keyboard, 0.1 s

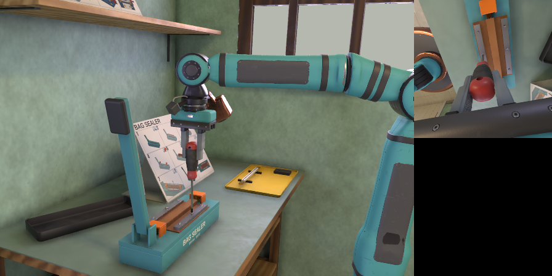R -31 259 1005, 0 100 0, -93 0 38, 31. Camera 1305, 1 21 98, 100 -3 0

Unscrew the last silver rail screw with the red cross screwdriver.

> d1 s1 q12 x9
